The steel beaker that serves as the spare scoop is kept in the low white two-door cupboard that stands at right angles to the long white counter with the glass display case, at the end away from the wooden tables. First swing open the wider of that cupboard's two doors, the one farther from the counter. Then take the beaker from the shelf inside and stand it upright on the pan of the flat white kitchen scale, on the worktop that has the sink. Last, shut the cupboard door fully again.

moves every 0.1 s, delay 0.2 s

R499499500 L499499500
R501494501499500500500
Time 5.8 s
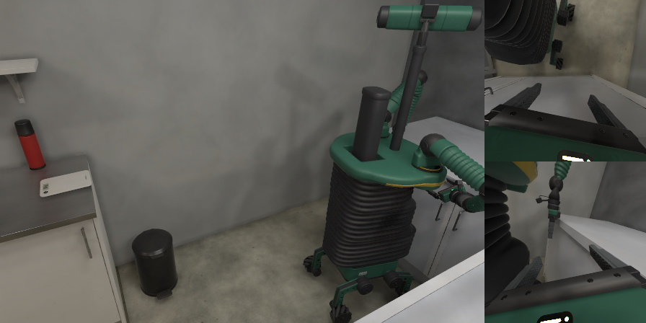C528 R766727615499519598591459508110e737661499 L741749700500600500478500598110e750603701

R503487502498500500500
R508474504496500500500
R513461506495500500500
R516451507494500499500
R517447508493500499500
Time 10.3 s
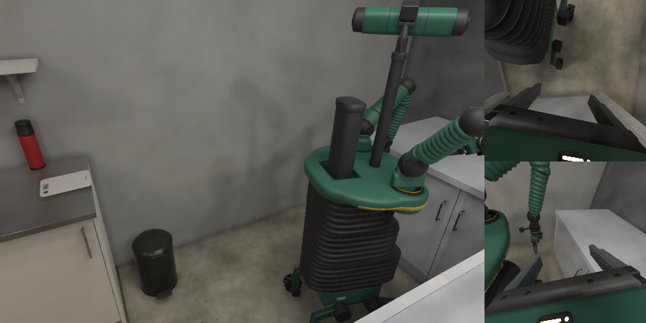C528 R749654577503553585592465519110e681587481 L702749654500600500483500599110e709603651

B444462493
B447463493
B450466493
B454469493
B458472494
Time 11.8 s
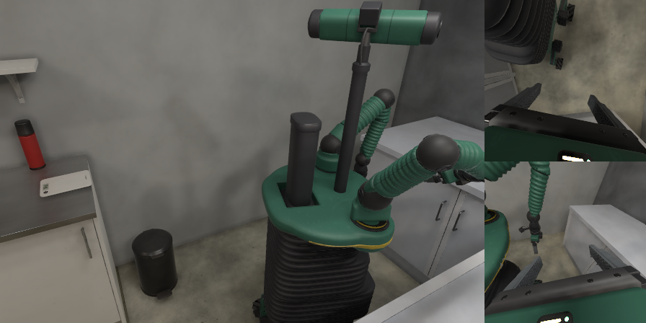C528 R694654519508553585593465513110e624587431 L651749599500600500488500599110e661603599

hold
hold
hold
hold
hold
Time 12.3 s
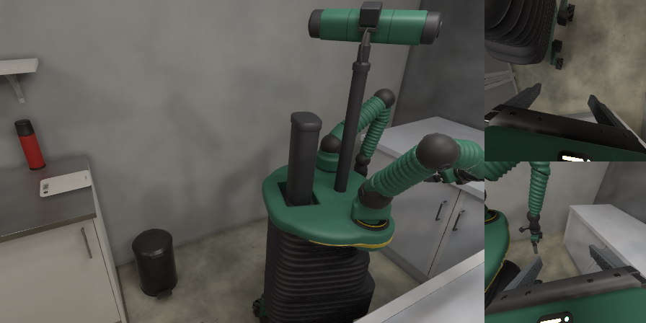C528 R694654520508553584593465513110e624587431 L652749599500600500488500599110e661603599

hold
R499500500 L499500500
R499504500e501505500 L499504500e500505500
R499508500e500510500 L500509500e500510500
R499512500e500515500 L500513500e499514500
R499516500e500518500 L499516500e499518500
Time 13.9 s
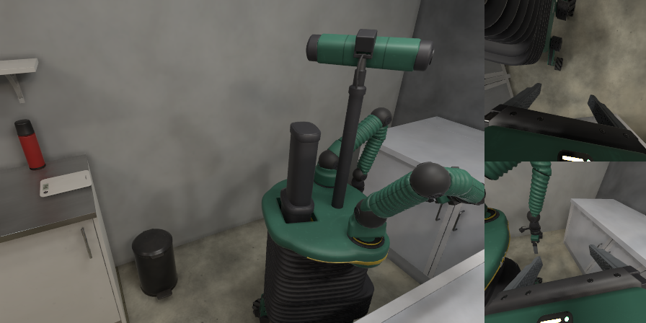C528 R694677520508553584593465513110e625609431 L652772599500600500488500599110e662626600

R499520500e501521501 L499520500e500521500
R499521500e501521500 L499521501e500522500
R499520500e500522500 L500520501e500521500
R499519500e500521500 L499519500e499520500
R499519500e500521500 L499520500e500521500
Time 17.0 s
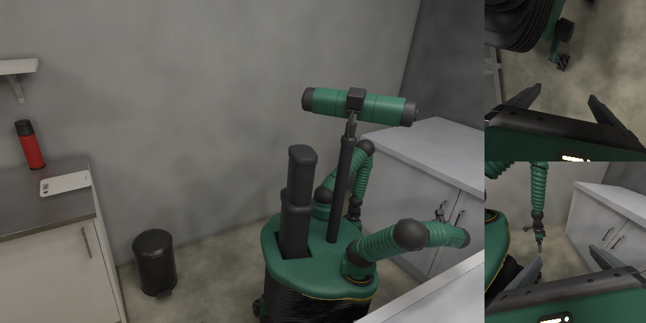C528 R694722520508553584593465513110e624655431 L658815600501600491467509594110e655669608

L530489503486471499500
L531489503486471498500
L531489503486470498500
L530489503486470498500
L530489503486471498500
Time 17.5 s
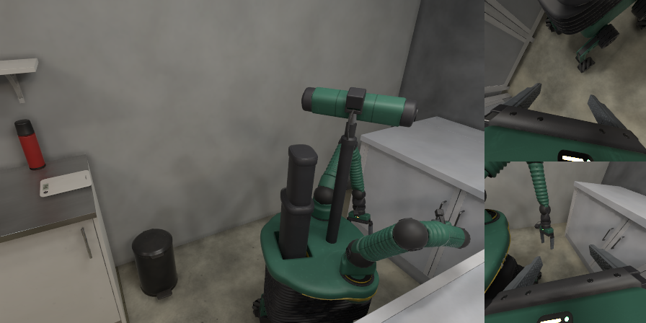C528 R694722520508553584593465513110e624655431 L673810601512595472426528562110e639671626

L531489504487471498500
L531488505487471499500
L531488505487470498500
L531488505487470498500
L531489505487471498500
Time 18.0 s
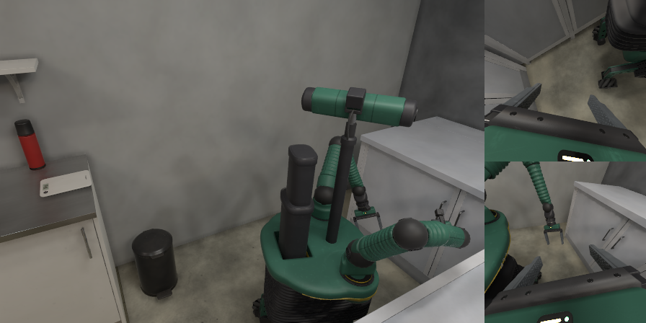C528 R694722520508553584593465513110e624655431 L689805603531587462408537509110e630677636

L531489505487471498500
L530489506487471498500
L530488507487470498500
L530488507487470499500
L530488507487471499500
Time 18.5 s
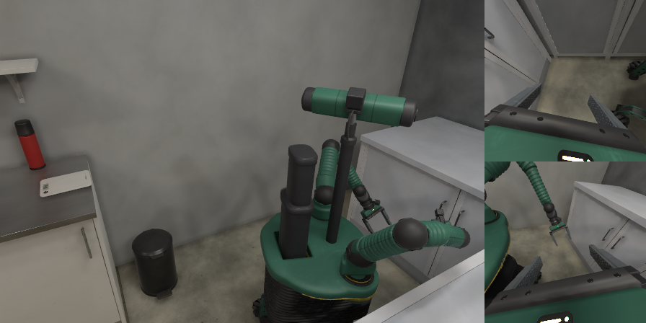C528 R694722520508553584593465513110e624655431 L704800606551578464416535458110e623684643

L530489508487471498500
L530489508488470498500
L529489508488470498500
L529489508488471499500
L530488509488473499500
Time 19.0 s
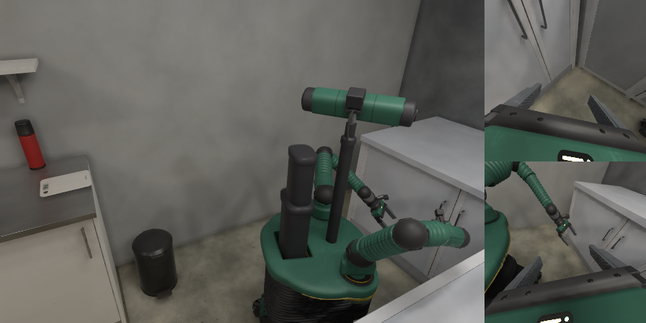C528 R694722520508553584593465513110e624655431 L721794610569570480455519412110e617698649

L533486508490475499488
L537483508492480499500
L541479508495486499474
L546476509498492500500
L549474509500496500485
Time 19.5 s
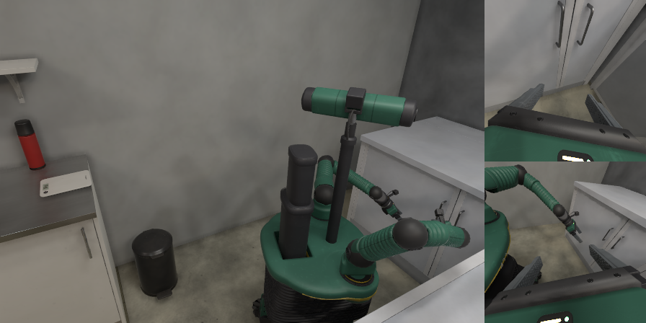C528 R694722520508553584593465513110e624655431 L739787615574567498496501400092e622713651

L551471509501498500500e539482481
L550471509501498500485
L546473509
L539477507500499500500
L528483505
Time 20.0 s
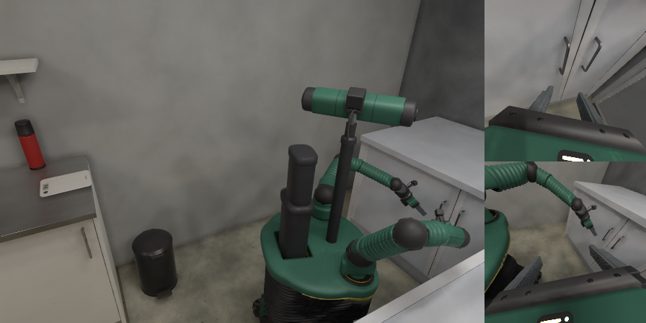C528 R694722520508553584593465513110e624655431 L764775620573568502503500400055e641705642

L518488503501499499500
L508494502
L502497500
L500498500
hold
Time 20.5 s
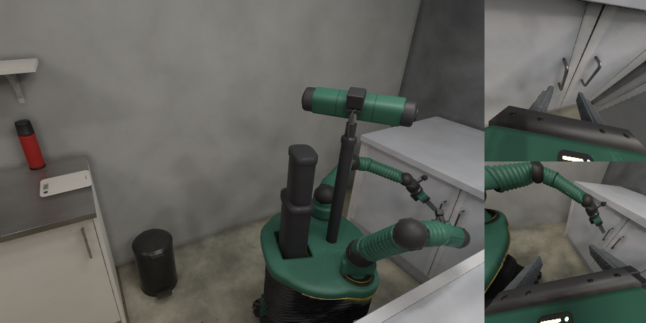C528 R694722520508553584593465513110e624655431 L775769623573568503504500400055e651704635

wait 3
L498497500
hold
L499497500
hold
hold
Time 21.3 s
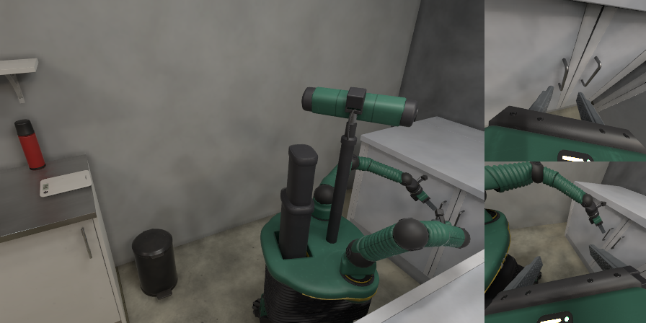C528 R694722520508553584593465513110e624655431 L775769622573568503504500400055e650703635

L499498499
L501499500
L505501500500499500500
L510504501500498500491
L517507502500497500500
L522510503500496499487
L525511503500495499500
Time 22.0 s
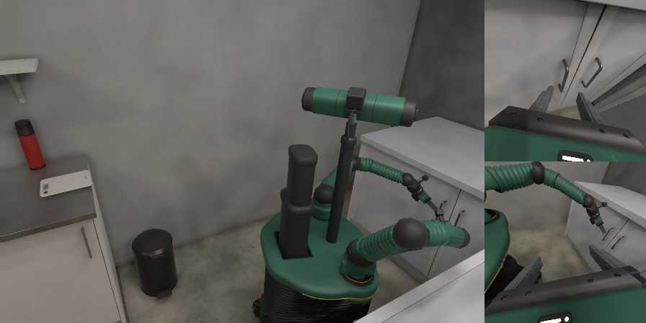C528 R694722520508553584593465513110e624655431 L777770623573568504506500400052e653705634

L525510504501495499493
L524509504501496499500
L519508503501496499500
L514506502
L508502501500498499500
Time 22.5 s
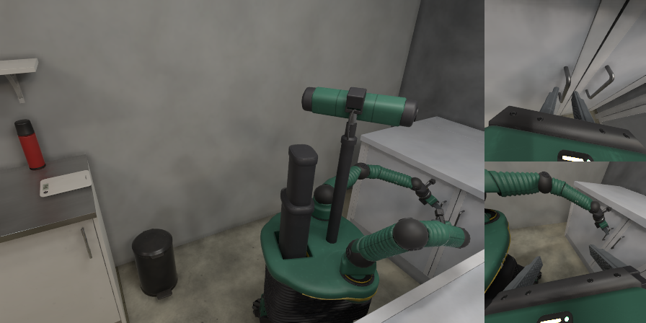C528 R694722520508553584593465513110e624655431 L790776625573568509513500401032e664713624

L503500501500499499500
hold
hold
L499498499500500499468
hold
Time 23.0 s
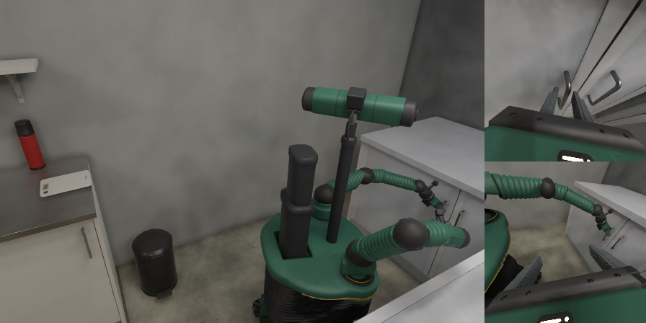C528 R694722520508553584593465513110e624655431 L794778625573567512516500401032e667716620

hold
hold
hold
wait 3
L496498498
L492498497500501500500
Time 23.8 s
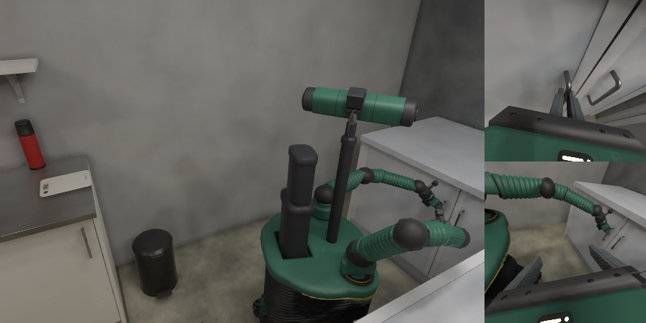C528 R694722520508553584593465513110e624655431 L794778625574567511516500401010e667716620

L486498494500503500500
L478498491500505500500
L467498487500506501500e476488526
L458498485500508501500
L451498484500509501500
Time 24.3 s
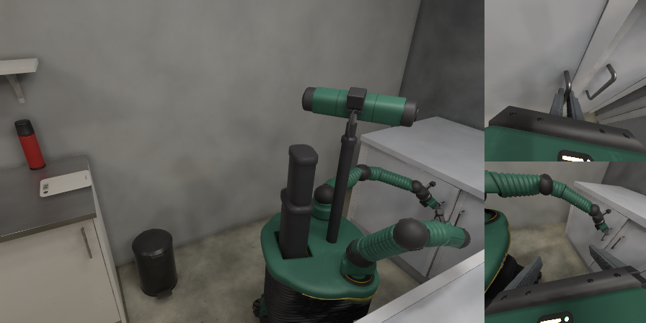C528 R694722520508553584593465513110e624655431 L790778624574566510513500401010e663713625

L447498484500510501500
L445499485500510501500
L444499487500510501500
L443499489500511501500e458489519
L443499491500511501500e456488516
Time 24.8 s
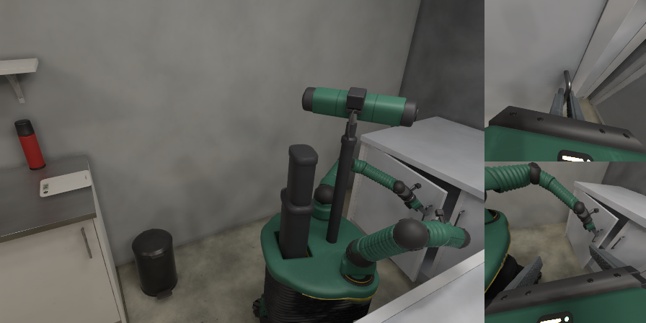C528 R694722520508553584593465513110e624655431 L764778615575566497496500400010e643706641

L443499493501510501500e456484512
L442499495501510501500e456479507
L442499497501511501500e457474502
L443499499501511501500
L443499501501510501500
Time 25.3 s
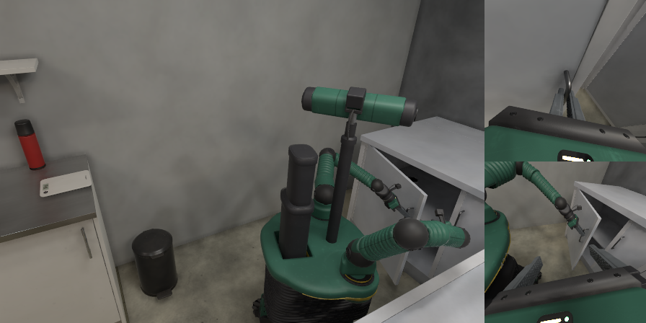C528 R694722520508553584593465513110e624655431 L738778611574566485480500402010e619700649

L443499503501510501500
L443499505501510501500
L444500507501510501500
L444500509501510502500
L444500511501509502500
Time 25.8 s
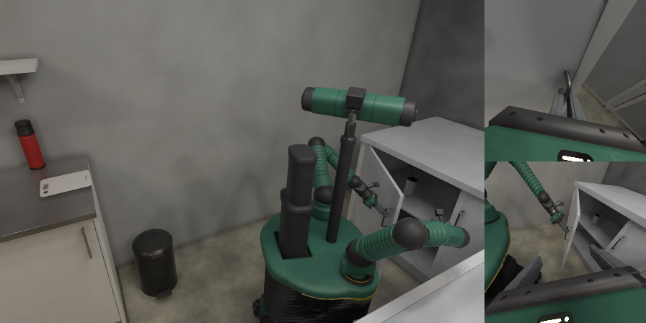C528 R694722520508553584593465513110e624655431 L705778612569565469460500408010e602679643

L445500513502508501500
L446500515501506501500
L447500518501504501500
L448500520501503501500
L448500522e480497493
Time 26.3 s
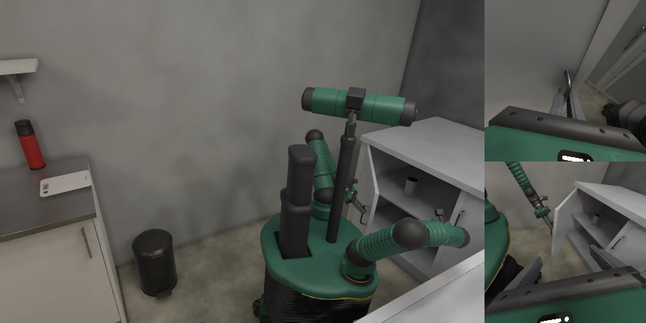C528 R694722520508553584593465513110e624655431 L676778619563566460447500415010e596665632

L449500524501501501500
L449500526
L450500527501501500500
L452500529501500500500
L453500531501498501500
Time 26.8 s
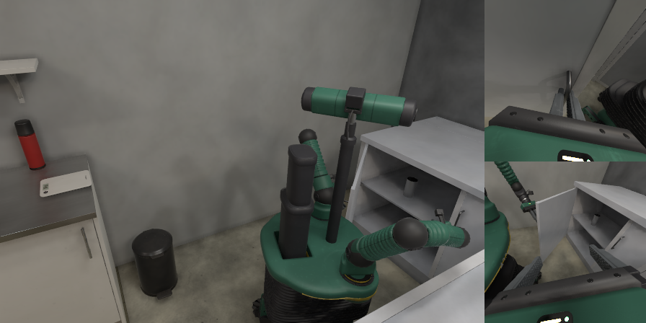C528 R694722520508553584593465513110e624655431 L649778631562566458444500417010e586664629

L454500534501496501500
L455500535501494501500
L456500537501493501500e481515504
L458500538501492501500
L460500539501492501500
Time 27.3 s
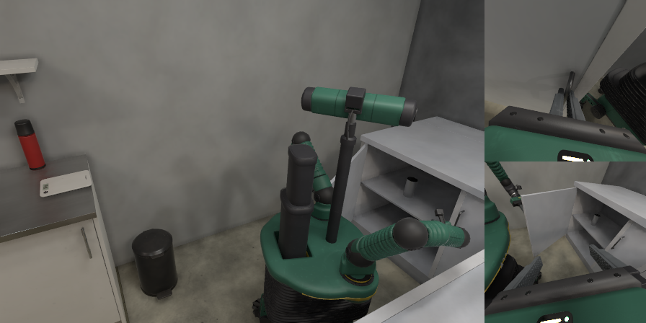C528 R694722520508553584593465513110e624655431 L626778648564566461448500415010e578669630

L463500538500492501500
L466500537500493501500
L469500535501493501500
L474500531501494502500
L478501526500495502500
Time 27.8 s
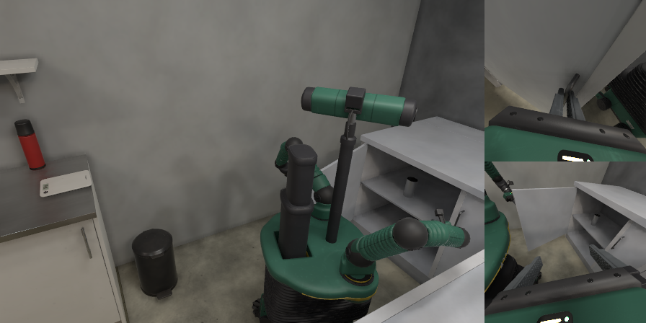C528 R694722520508553584593465513110e624655431 L607778668569566469459500409010e570678634

L484500518500496501500
L489500511
L493500505
hold
hold
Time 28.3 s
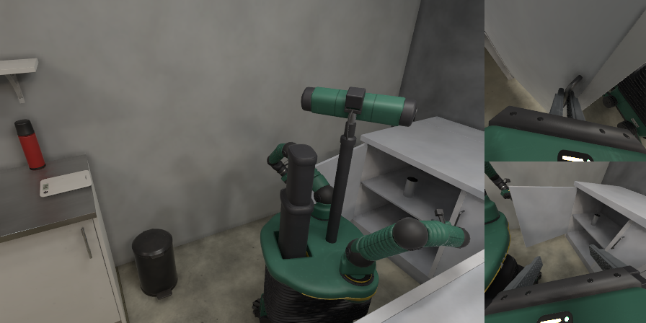C528 R694722520508553584593465513110e624655431 L598778680571566474465500406010e567686637

hold
L500498499500500500500
hold
L499498500
hold
hold
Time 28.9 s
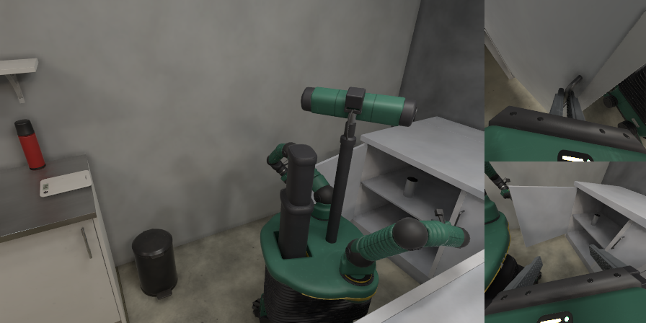C528 R694722520508553584593465513110e624655431 L598778680571566475466500406010e567686637

hold
L500498499
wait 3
L499498500500500500524
hold
hold
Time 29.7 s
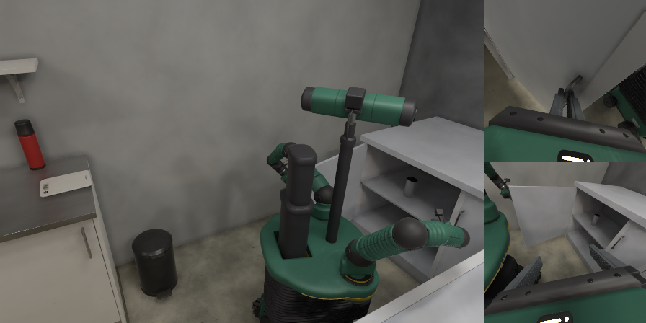C528 R694722520508553584593465513110e624655431 L598778680571566475466500406010e567686637

hold
hold
L497497501
L491494503500500501500
L484486504
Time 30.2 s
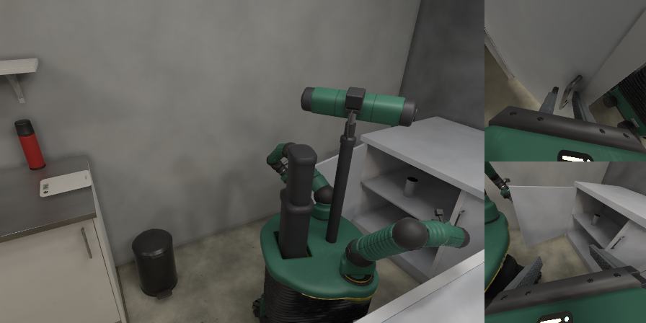C528 R694722520508553584593465513110e624655431 L598778680571566474466500406034e567687637

L480476505501500501500
L478465504501500502500
L479456502501499503500
L482450498501499504500
L486445495502499505500
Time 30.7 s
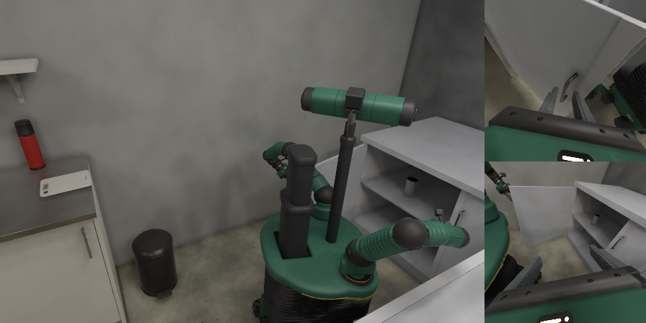C528 R694722520508553584593465513110e624655431 L590769683569568475466500406034e566685636

L490444492502499506500
L494445490502498506500
L503450486502498506500
L512454483502498507500
L523460479501498508500
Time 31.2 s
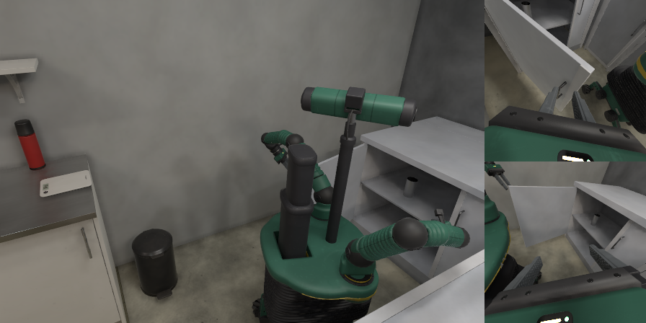C528 R694722520508553584593465513110e624655431 L583742680563575480469500405034e571668626

L531466475501497508500
L539477474501497506500
L543487475501497505500
L546499476501496504500
L549508477501496503500
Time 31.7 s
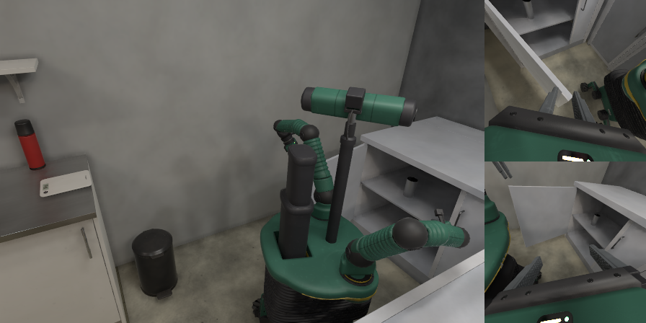C528 R694722520508553584593465513110e624655431 L595724669553583486474500403034e586649608

L550514478500496502500
L551516479500496502500
L550517479500496502500
L550516480500495502503
L550517484501495501500
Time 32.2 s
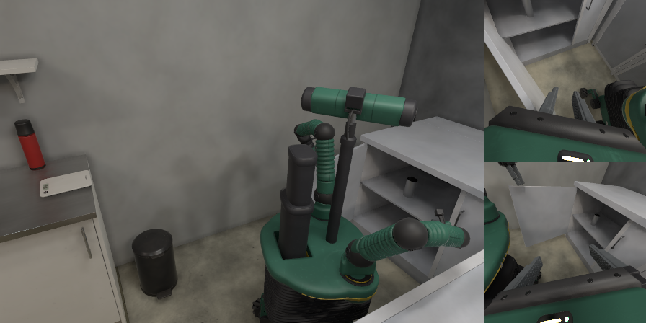C528 R694722520508553584593465513110e624655431 L620729658549587490481500402034e598642592

L550519489501495500507
L550523496501495498500
L549525503500495496509
L549527509500495495500
L549528512501495494508
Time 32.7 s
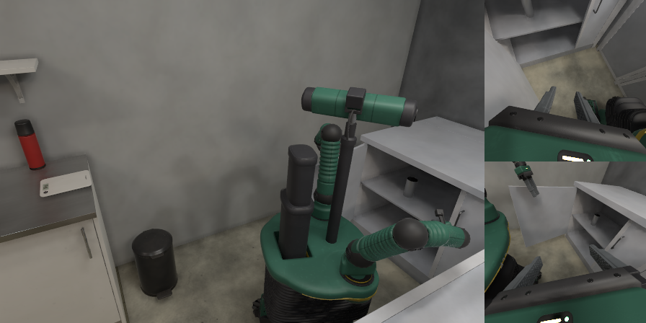C528 R694722520508553584593465513110e624655431 L647739651548587495490500401044e604640587

L549528514501494494500
L549528515501494493508e503516541
L549528515502494493500e504519543
L549528515502494494508e507523543
L549528514501494494500
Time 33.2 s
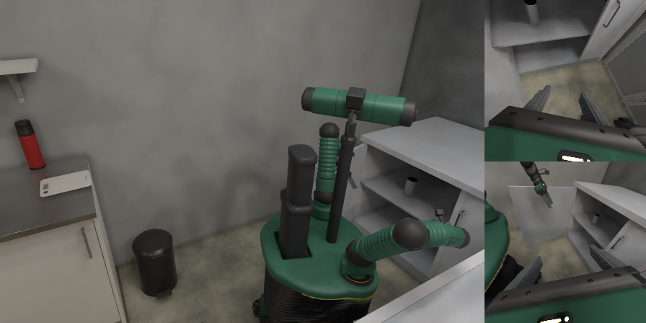C528 R694722520508553584593465513110e624655431 L672755656556583499498500400069e606646606

L549528514501494493508
L549528515502494493500
L549527515502494494508
L549527515501494494500
L549527515501494493509
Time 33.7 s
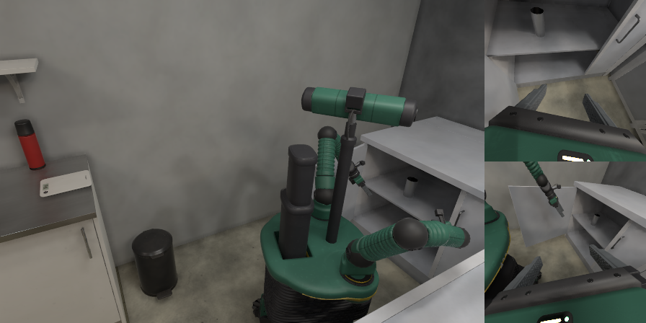C528 R694722520508553584593465513110e624655431 L698770663564577506508501400085e611661628

L549528515501494493500
L548527516501494493508
L545525515501495494500
L540522514502495495500
L530516510502496496500
